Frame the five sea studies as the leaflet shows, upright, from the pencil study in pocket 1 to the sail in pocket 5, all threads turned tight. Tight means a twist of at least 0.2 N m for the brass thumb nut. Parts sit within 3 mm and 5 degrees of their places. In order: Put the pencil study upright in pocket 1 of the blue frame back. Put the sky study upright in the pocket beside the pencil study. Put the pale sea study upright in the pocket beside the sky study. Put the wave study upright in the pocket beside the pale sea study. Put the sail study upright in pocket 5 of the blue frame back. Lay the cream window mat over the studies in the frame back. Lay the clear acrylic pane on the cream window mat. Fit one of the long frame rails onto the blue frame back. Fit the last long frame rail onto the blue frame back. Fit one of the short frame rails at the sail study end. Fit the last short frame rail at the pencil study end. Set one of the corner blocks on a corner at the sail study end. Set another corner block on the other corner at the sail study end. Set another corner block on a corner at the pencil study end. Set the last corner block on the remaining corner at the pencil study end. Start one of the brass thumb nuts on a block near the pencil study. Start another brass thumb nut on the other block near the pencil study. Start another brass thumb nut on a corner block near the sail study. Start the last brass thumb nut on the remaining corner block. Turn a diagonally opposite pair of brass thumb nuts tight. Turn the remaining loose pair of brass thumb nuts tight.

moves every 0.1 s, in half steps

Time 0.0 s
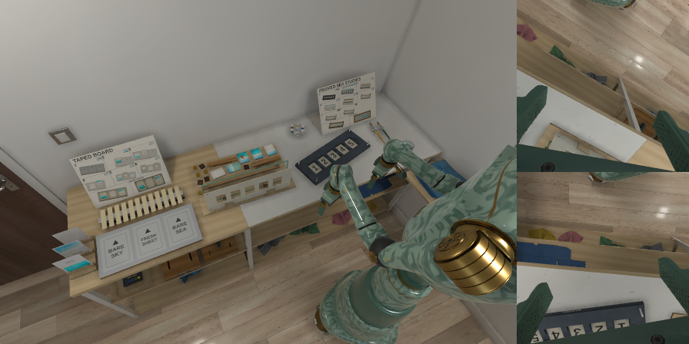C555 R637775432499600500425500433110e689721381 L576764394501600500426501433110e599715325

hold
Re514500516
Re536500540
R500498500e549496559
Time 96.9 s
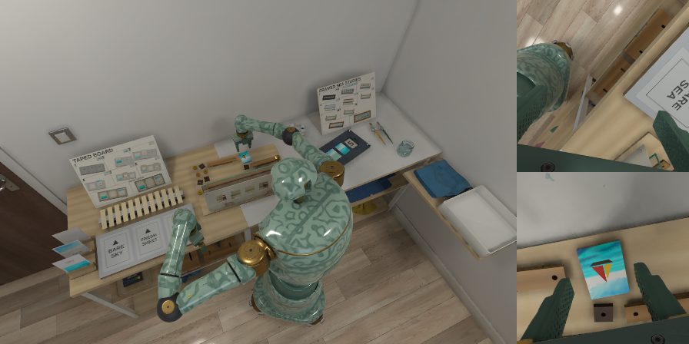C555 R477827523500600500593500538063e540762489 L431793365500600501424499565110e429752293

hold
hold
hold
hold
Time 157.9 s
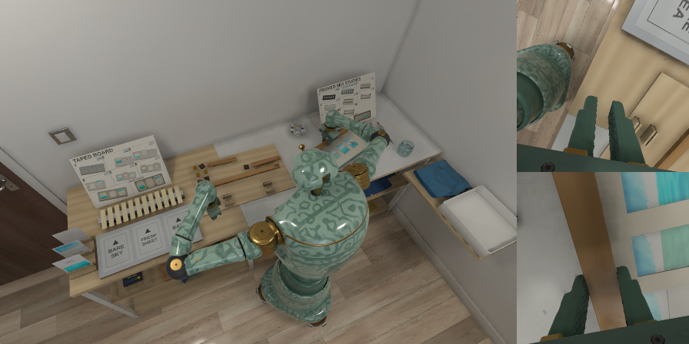C555 R602830537501600501561500421030e649762482 L448793395500600500440500580014e431750325

R502508499
hold
hold
hold
R500508500
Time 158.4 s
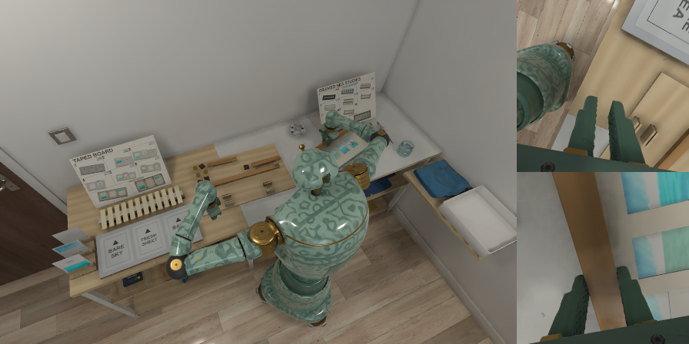C555 R602832537501600501561500421030e649763482 L448793395500600500440500580014e431750325

R498518501
R498520501
R498516501
R500514500
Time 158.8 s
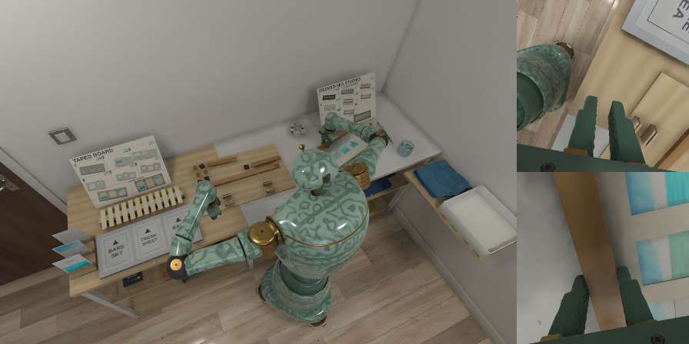C555 R602836537501600500561500421030e648764483 L449793395500600500440500580014e431750325

R500514500
R500508500
R500502500
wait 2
R500502500500500500510
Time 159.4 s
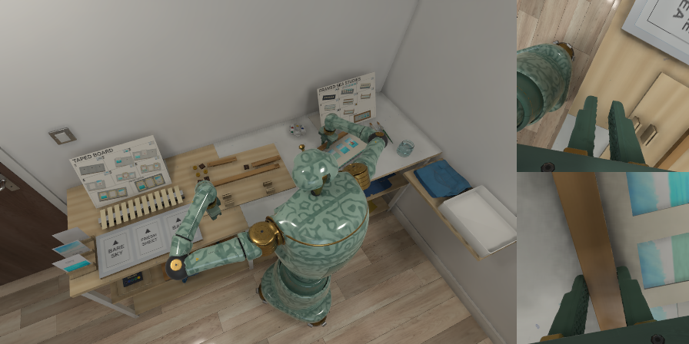C555 R602837537501600500561500421030e647765483 L448793395500600500440500580014e431750325

R500502500500500500508
hold
hold
hold
hold
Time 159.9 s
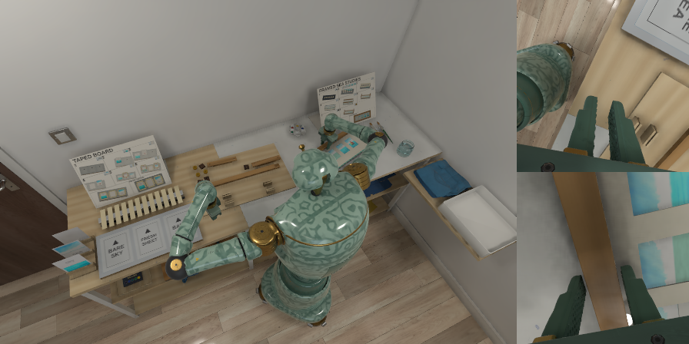C555 R602838537501600500561500421038e647765483 L448793395500600500440500580014e431750325

R500470500501502502504
R497438499
R495404498500504500500
R492386494499506498500
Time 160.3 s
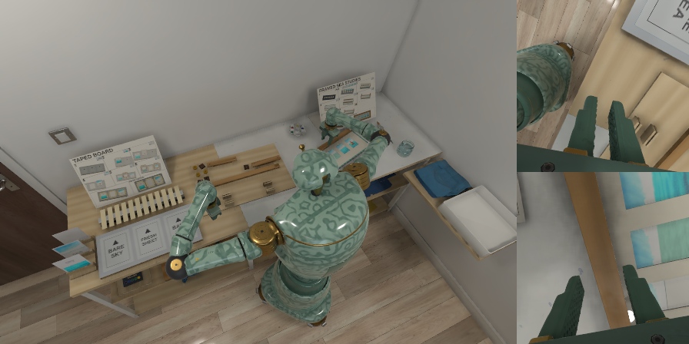C555 R601823537500600501559501420042e649761482 L449793395500600500440500580014e431750325

R490374495500508500500
R485374493498510501500
R458392483498512501500
R425422469497510499500
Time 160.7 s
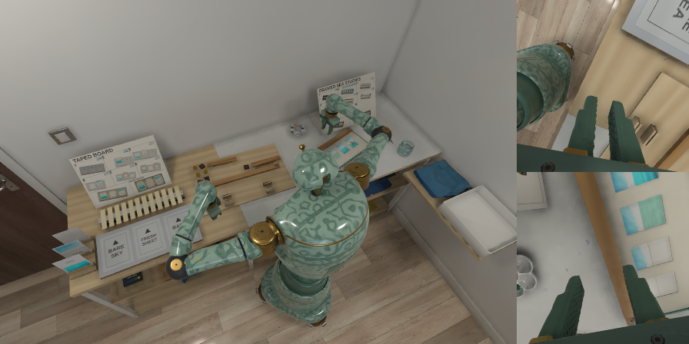C555 R595799534499600501553501415042e648755484 L449793395500600500440500580014e431750325

R397462460497510499500
R381496453500510500500
R378514450500508500500
R380516449498508501500
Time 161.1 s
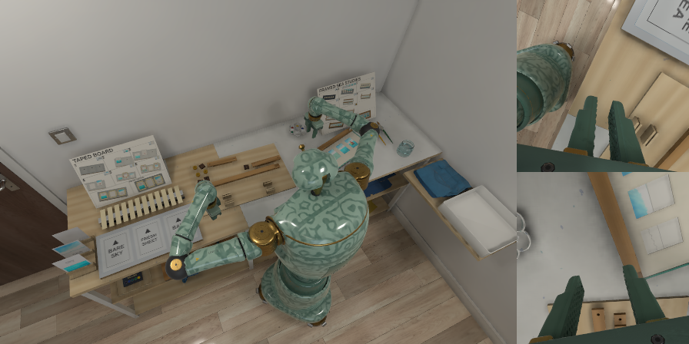C555 R570798524500600501548500412042e636755490 L449793395500600500440500580014e431750325

R378516450498510501500
R378516450500510500500
R380514449501508502500
R380514449499508503500
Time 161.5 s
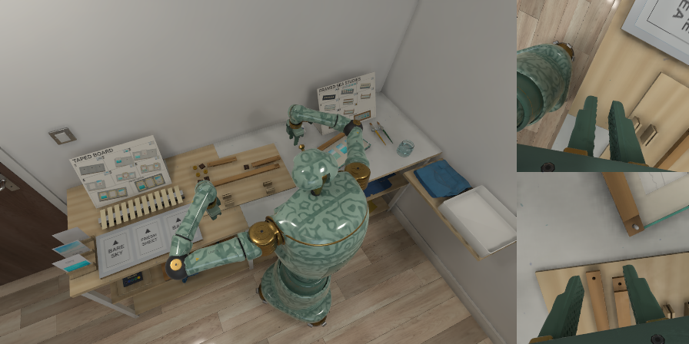C555 R548801515501600500542500409042e618757496 L448793395500600500440500580014e431750325

R378516450499508503500
R376516450500508500500
R378514450500508500500
R378514450501510502500
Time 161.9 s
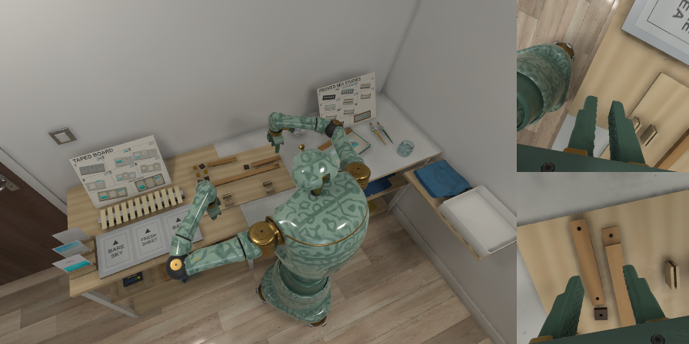C555 R523805505501600500537499407042e594757497 L448793395500600500440500580014e431750325

R381516451501510502500
R381516451501508502500
R381514451501508502500
R386514453501508502500
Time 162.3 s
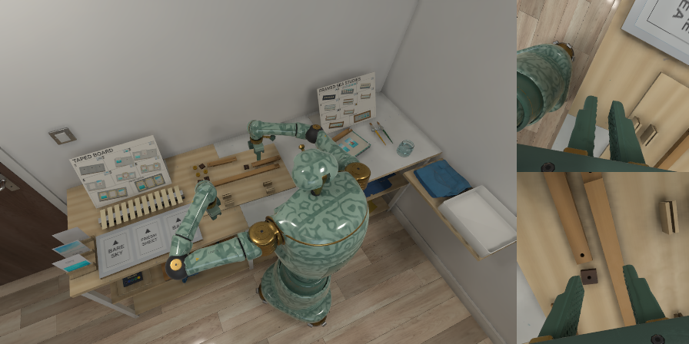C555 R495808493501600499529499404042e569758489 L448793395500600500440500580014e431750325

R408512462501506504500
R436508474501504504500
R468504488
hold
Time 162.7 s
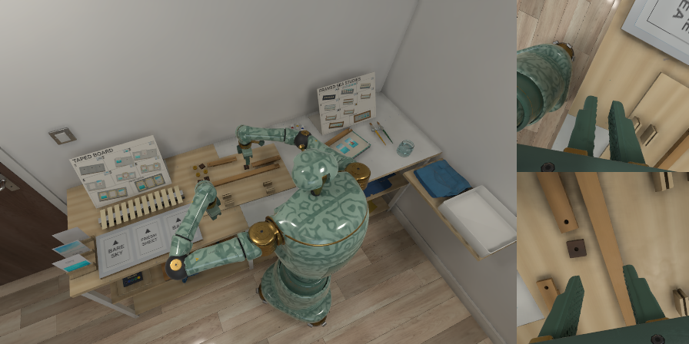C555 R483810488500600500527500404042e555758480 L448793395500600500440500580014e431750325

R501500502
hold
R500500500
R501510502e498518501 L500510500e498514501
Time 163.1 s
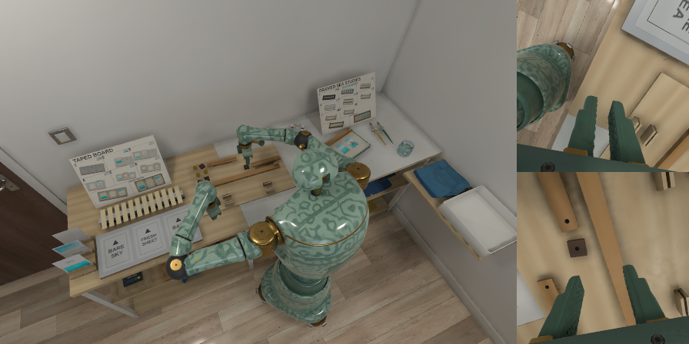C555 R483810488500600500527500404042e555758480 L448793395500600500440500580014e431750325

R501528502e498538505 L500528500e497532503
R501548502499500498500e497554510 L500544500e495544504
R498554501e499558515 L499550503e494550502
R500548500e500556519 L500548500e495550504
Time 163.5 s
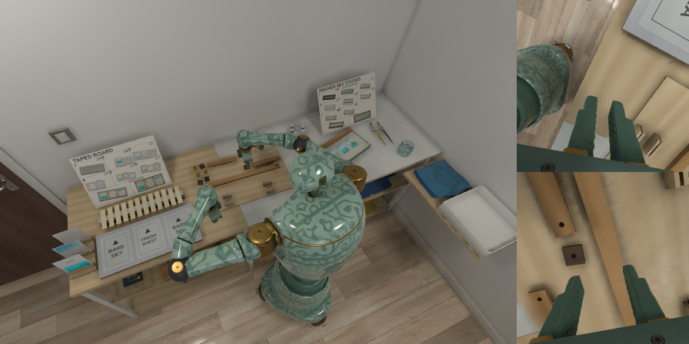C555 R483820489500600499527499404042e555768481 L448803396500600500440500580014e430758326

R502542499e503550520 L501546497e494550502
R501540497e501544521 L501542497e494546502
R501530497e502536523 L502532499e495544504
Re502518518 L502514499e495530504
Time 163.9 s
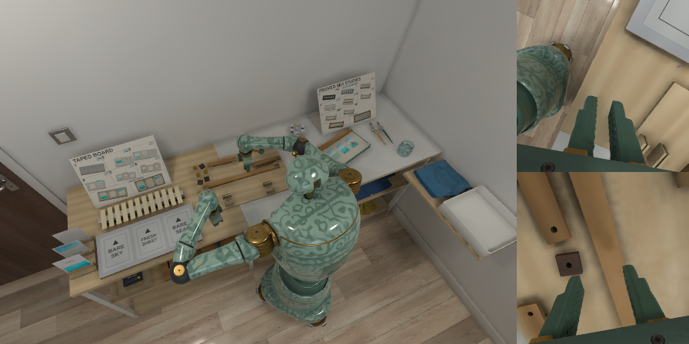C555 R483828489500600500527500404042e555778486 L448810395500600500440500580014e429768326

R500498500501500502500
hold
hold
hold
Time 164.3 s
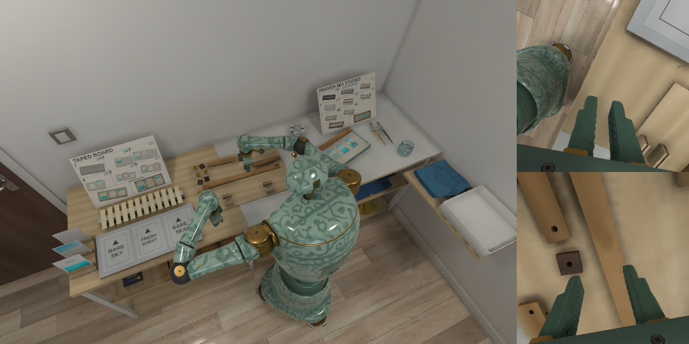C555 R483827489500600500527500404042e556778487 L448810395500600501440500580014e429770326

R482496485499496498500
R466490470499492498500
R459494463500492500500
R468504471500492500500
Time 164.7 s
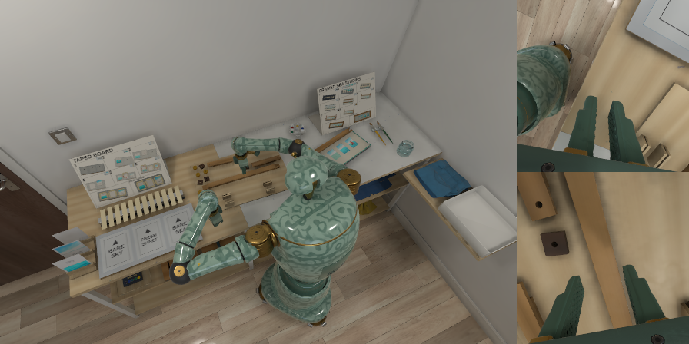C555 R476826483500600500531500405042e549777483 L448810395500600500440500580014e429770326

R482506485 L502498499
hold
hold
hold
R501518502
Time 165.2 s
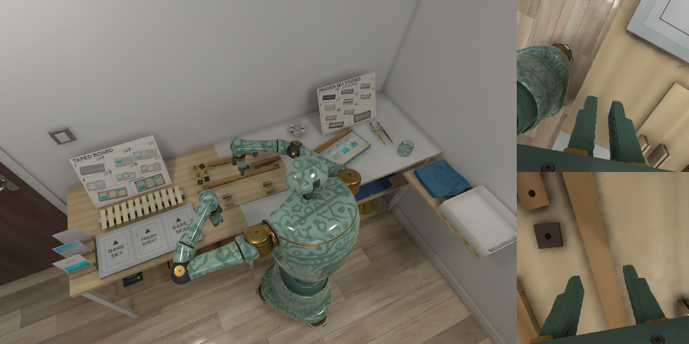C555 R475827482501600500533499406042e547777480 L448810395500600500440500580014e429770326

R501536502
R501544502500498500500
R499538503
R501532502
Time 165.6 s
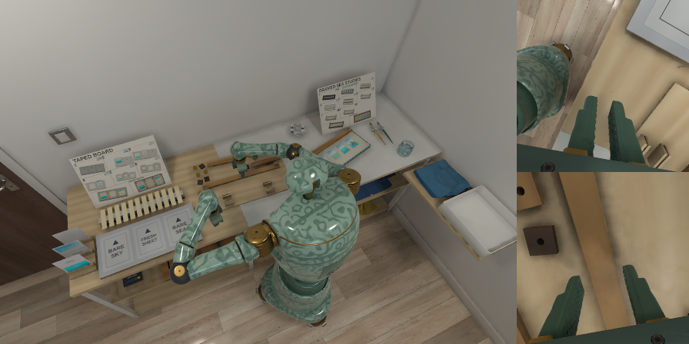C555 R474835483501600499534499406042e547782479 L448810395501600500440500580014e429770326

R502528499
R502526499
R500522500
R500512500
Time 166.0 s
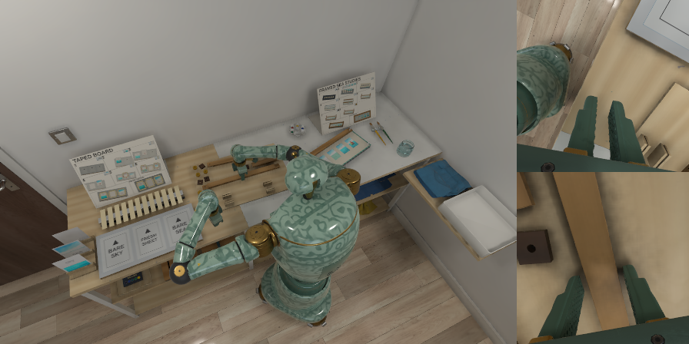C555 R474841483501600499534499406042e547785478 L448810395500600500440500580014e429770326

hold
hold
R502500499500500500460
R502500499500500500460
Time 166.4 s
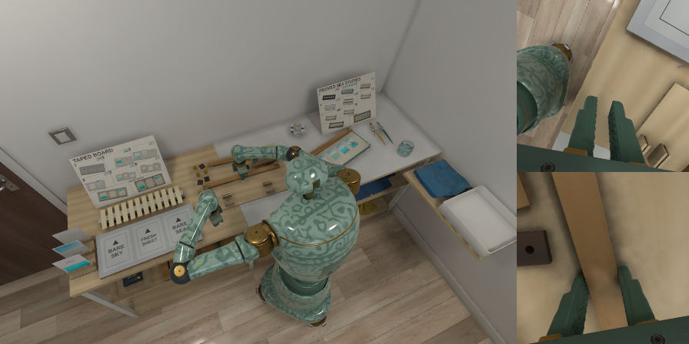C555 R474841483501600499534499406030e547785478 L448810395501600500440500580014e429770326

R502500499500500500469
R500500500
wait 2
R500478500
R504458501
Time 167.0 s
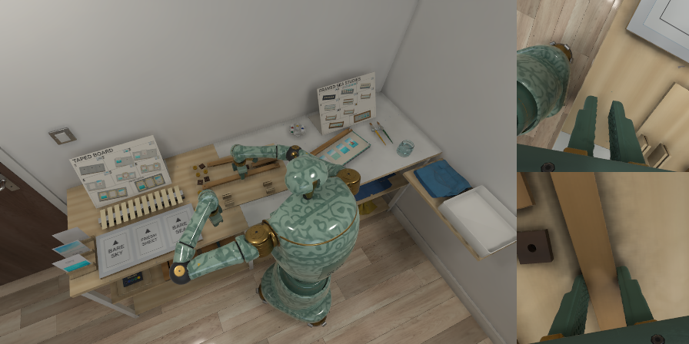C555 R474838483501600500534499406030e547784478 L448810395501600500440500580014e429770326

R520448510503496501500
R541450520502492499500
R566458530500490500500
R585466538500488500500
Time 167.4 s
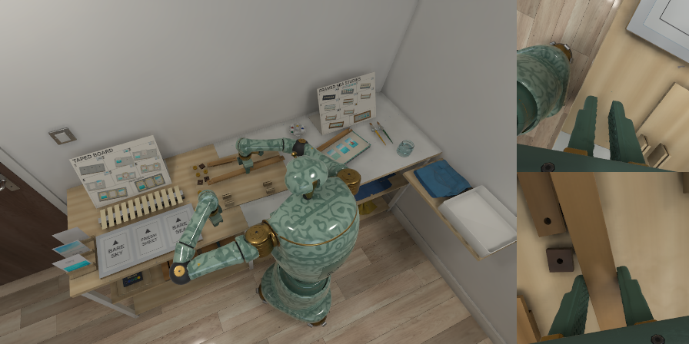C555 R484829487500600501539501408030e555780486 L448810395501600500440500580014e429770326

R598472537500488500500
R602474532499488498500
R604478525499488498500
R605480522497490497500
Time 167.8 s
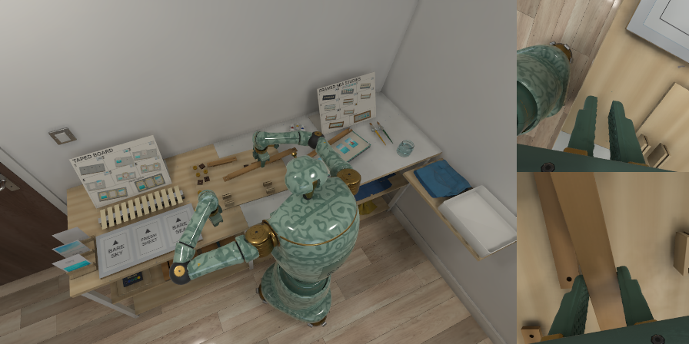C555 R505825494499600502547502412030e575779497 L448810395501600500440500580014e429770326

R607482520497490497500
R608484517497492499500
R608486513497492499500
R610486512496494499500
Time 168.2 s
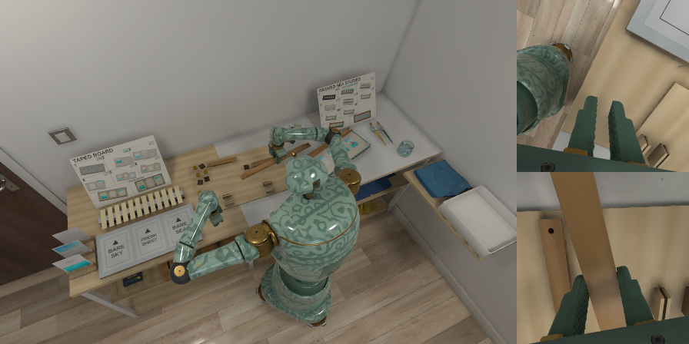C555 R528822497499600500552500415030e597777502 L448810395501600500440500580014e429770326

R610486512497494499500
R608488511498496501500
R607490509498496501500
R610492510
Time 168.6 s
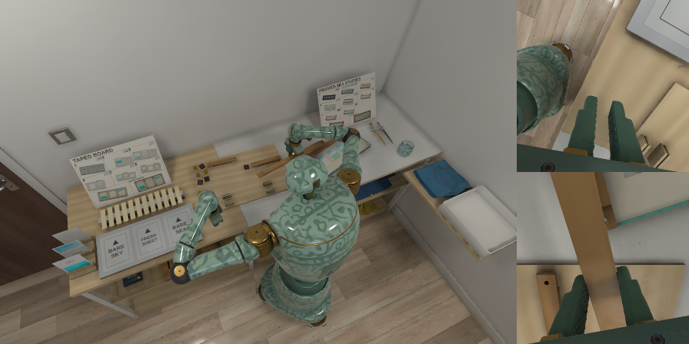C555 R547820499498600499555500416030e620775500 L448810395501600500440500580014e429770326

R608492511500498500500
R610492512
R609492514
R610494516
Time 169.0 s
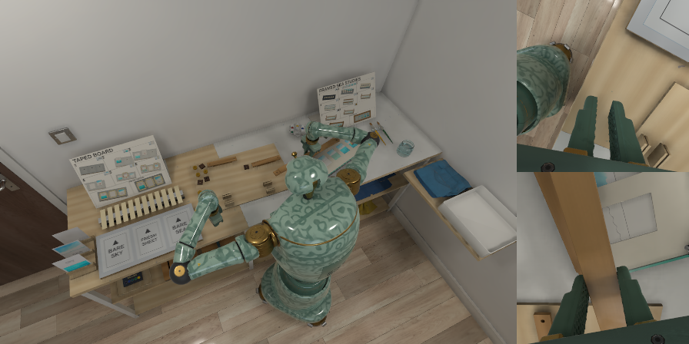C555 R572818502498600499556501417030e642773491 L448810395501600500440500580014e429770326

R609496519501498497500
R609498519503498497500
R609500519503498497500
R610504518
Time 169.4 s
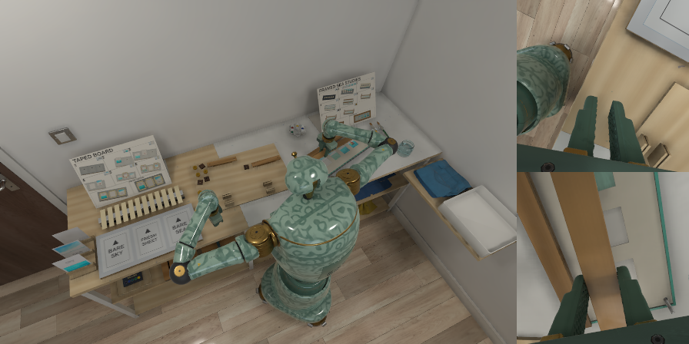C555 R595818506499600500557501418030e659768476 L448810395501600500440500580014e429770326

R609506514501496497500
R607510509501496497500
R603516502501494497500
R596522496499494498500
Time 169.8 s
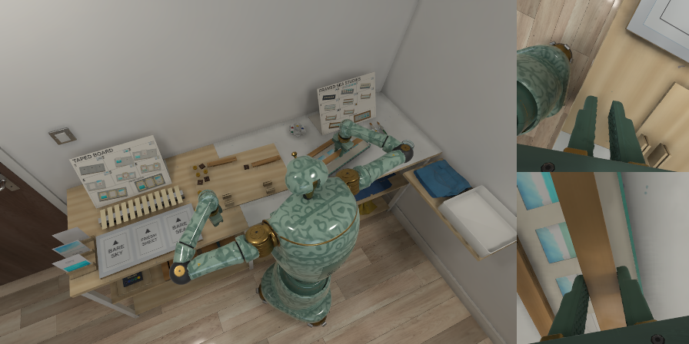C555 R617822508500600501560501420030e670762461 L448810395501600500440500580014e429770326

R570526494
R543526495499498498500 L500500500
R518516498
R506504498
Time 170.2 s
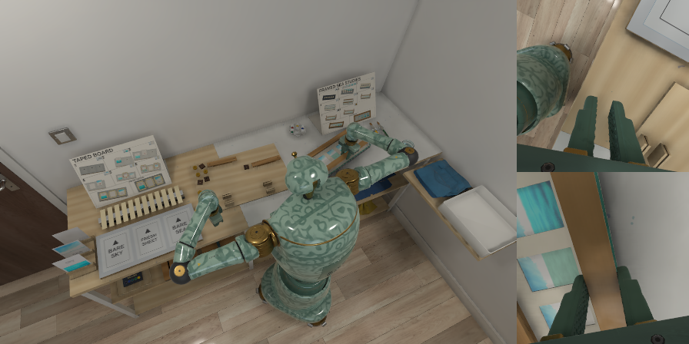C555 R625826507500600500561500421030e673759454 L448810395500600500440500580014e429770326

hold
hold
R501506497
R502514493499502503500
R502516493
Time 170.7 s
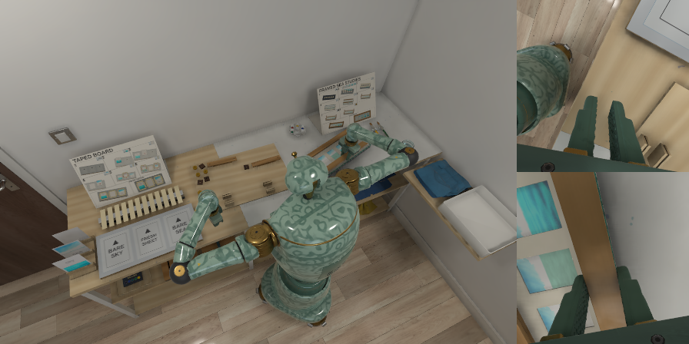C555 R625827507500600500561500421030e673759454 L448810395500600500440500580014e429770326

R501512497
hold
hold
R499498498
hold
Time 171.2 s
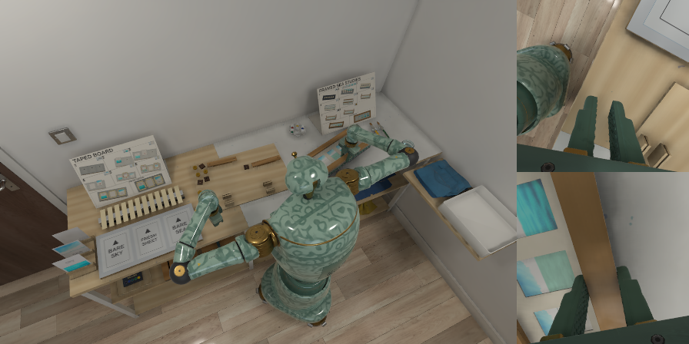C555 R625829506499600499561500421030e673759454 L448810395500600500440500580014e429770326

hold
R501500502498498501500
R501500504499498503500
R501504502
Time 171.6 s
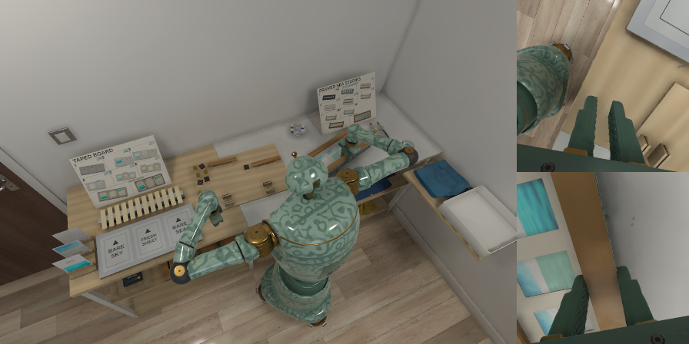C555 R625830507498600499561500421030e673760454 L448810395500600500440500580014e429770326

R500506500
R500510500
R500510500
R500506500
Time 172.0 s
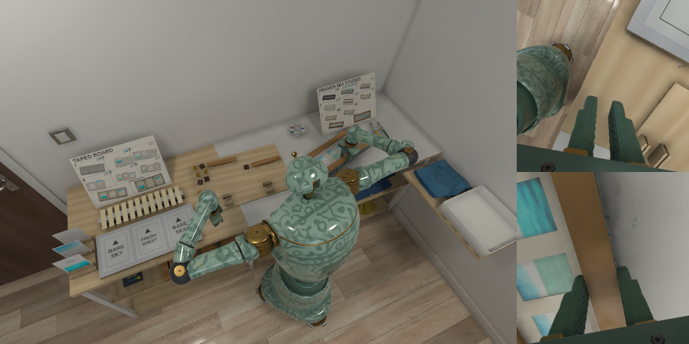C555 R625831507498600499561500421030e673760454 L448810395500600500440500580014e429770326

hold
hold
R501508496
R502518493
R502520495499500498500
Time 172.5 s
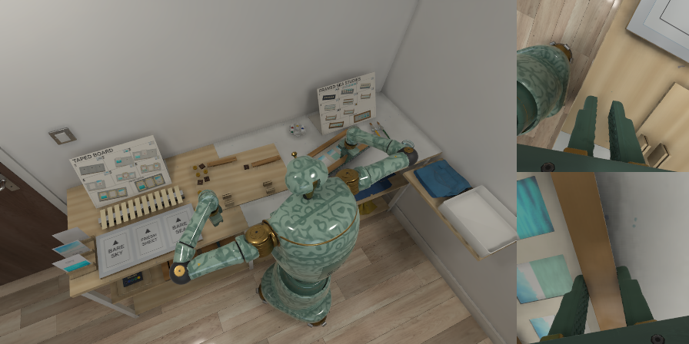C555 R625834506498600499561501421030e673760454 L448810395500600500440500580014e429770326

R502518495
R502516495
R502514495500500500500
R503508497
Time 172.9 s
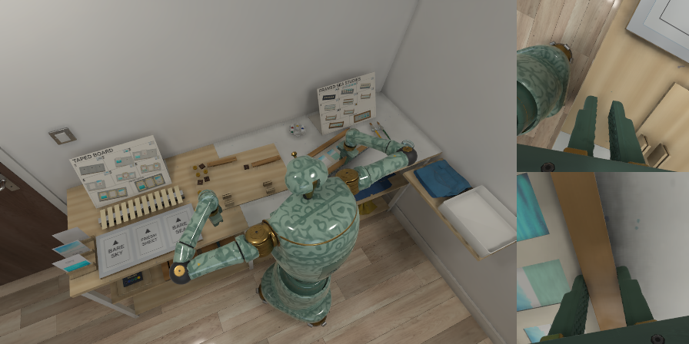C555 R625837506499600500561500421030e672760455 L448810395501600500440500580014e429770326

hold
hold
R502502495497500499510
R502502495497500499508
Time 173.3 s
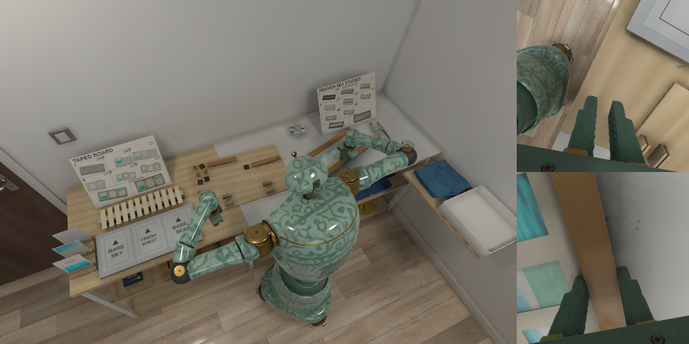C555 R625838506499600500561500421030e672760455 L448810395501600500440500580014e429770326

hold
hold
hold
hold
R496474501500500500504
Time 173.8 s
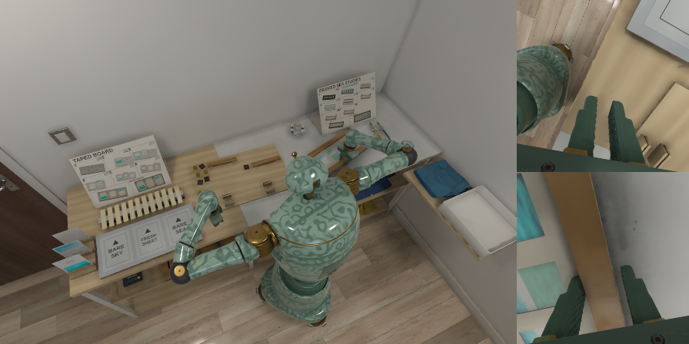C555 R625837506500600499561499421039e672760455 L448810395500600500440500580014e429770326

R488450502500502500500
R456442503500504500500
R423450504500508500500
R396470507500510500500
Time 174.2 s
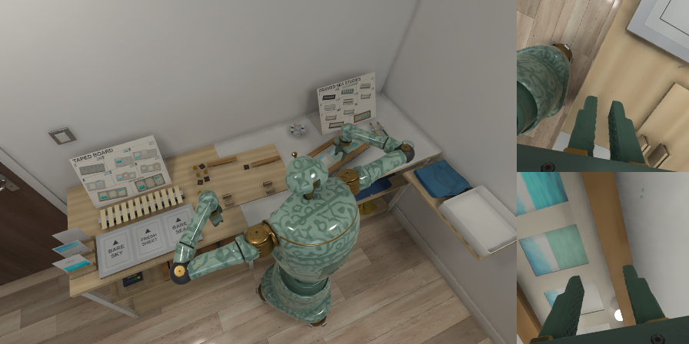C555 R614826507500600499558500418042e670761459 L448810395500600500440500580014e429770326

R382488508500510500500
R376498508500510500500
R375500506500510500500
R377498507500510500500e414540586
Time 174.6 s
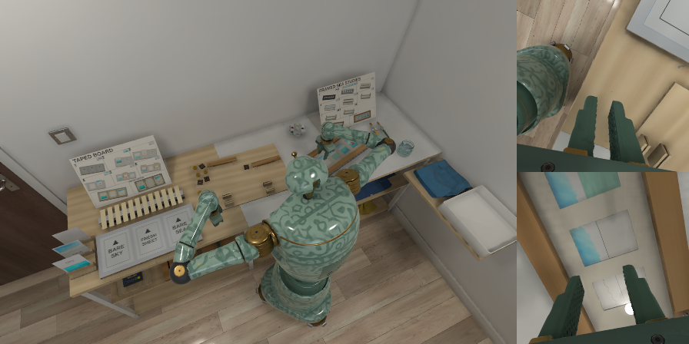C555 R588826508500600499552499414042e658770478 L448810395500600500440500580014e429770326

R376498508500510500500
R377496507502512499500
R377500505501512502500
R377498507501510502500
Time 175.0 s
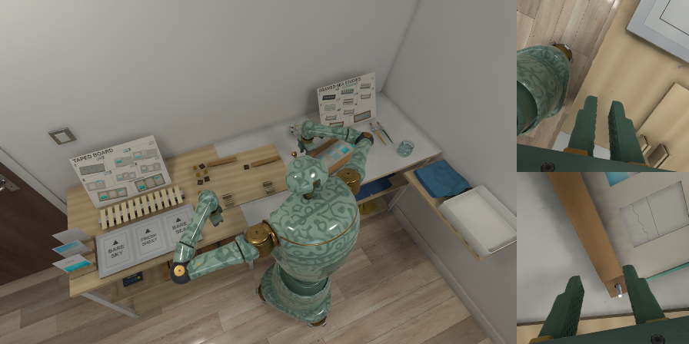C555 R563825510500600499544499410042e636776493 L448810395500600500440500580014e429770326

R377498507501510502500
R377498507503510501500
R377498507502510499500
R382498508500510500500
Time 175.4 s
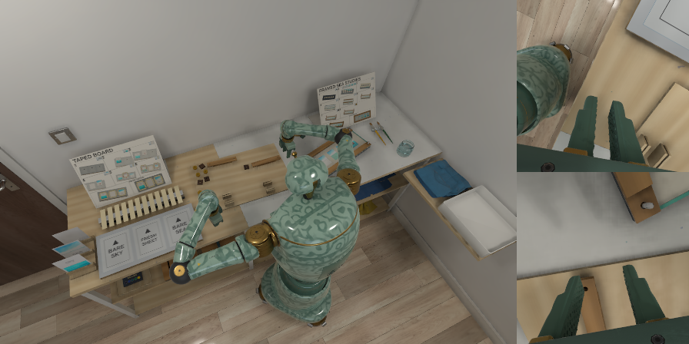C555 R537825512501600499538499408042e611777501 L448810395500600500440500580014e429770326

R390500507501510502500
R417508506
R450512503501504502500
R478510504
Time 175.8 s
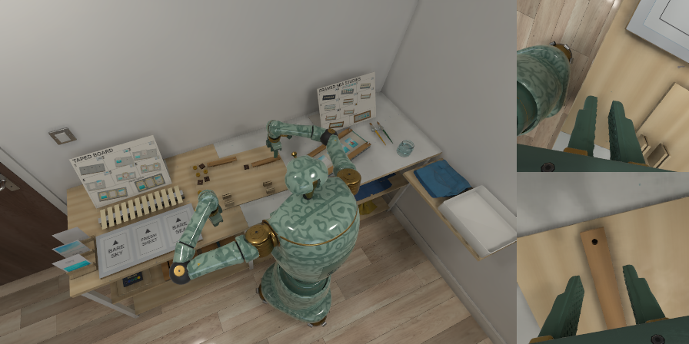C555 R521826513501600499534499406042e593778501 L448810395500600500440500580014e429770326

R494506502
hold
hold
R493516498
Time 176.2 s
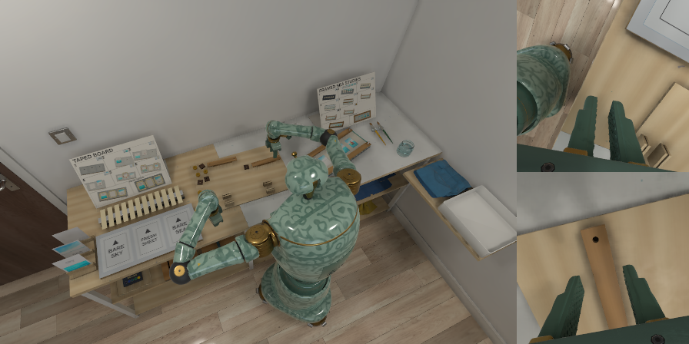C555 R521827513500600499534499406042e592778501 L448810395500600500440500580014e429770326

R486534496
R485544493
R487540494
R492534496
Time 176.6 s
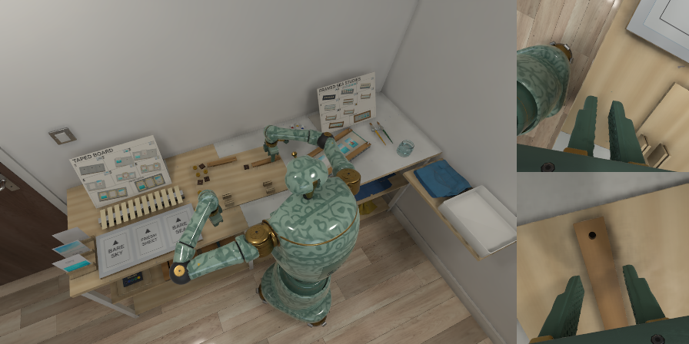C555 R518835512501600499534499406042e589783500 L448810395501600500440500580014e429770326

R497528499
R500526500
R500522500
R499512498
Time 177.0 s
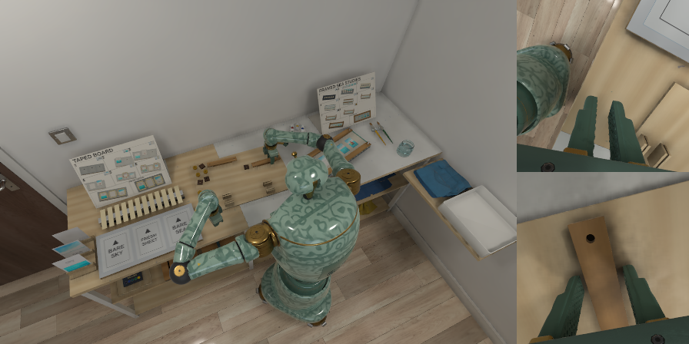C555 R517841512501600499534499406042e588786499 L448810395500600500440500580014e429770326

R502504499
hold
R502500499502500499460
R502500499502500499460
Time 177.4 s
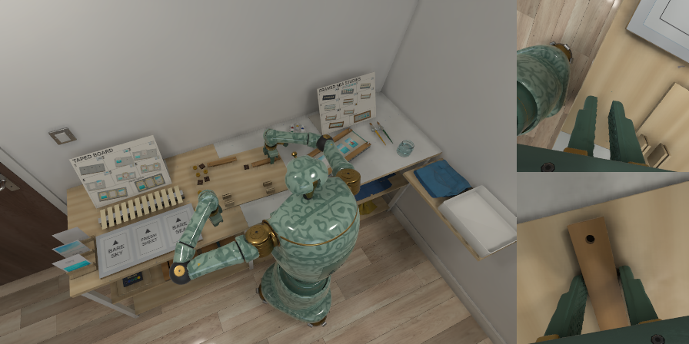C555 R517841512501600500534500406029e589787499 L448810395500600500440500580014e429770326

R502500499500500500466
hold
hold
hold
R500478500
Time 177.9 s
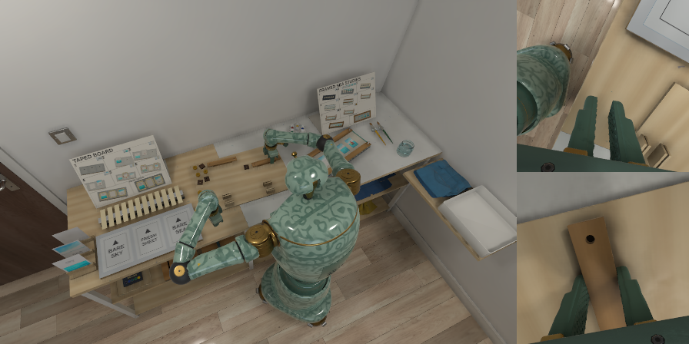C555 R517841512501600500534500406030e589787499 L448810395501600500440500580014e429770326

R504456501
R522444507499504503500
R545448514497510503500
R574456525497516503500
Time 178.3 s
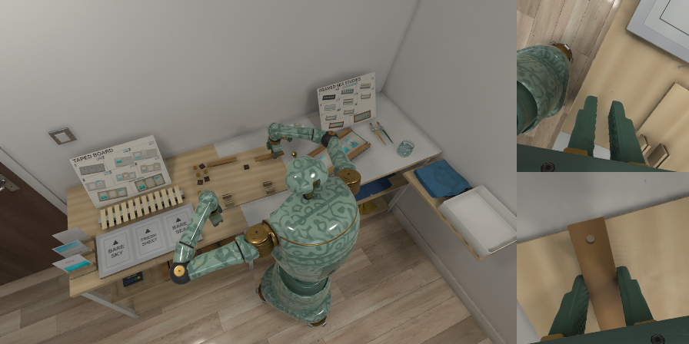C555 R522832514499600499531500405030e594781501 L448810395501600500440500580014e429770326

R593462529497520503500
R602466530497522503500
R606468530497522503500
R608472530498524501500
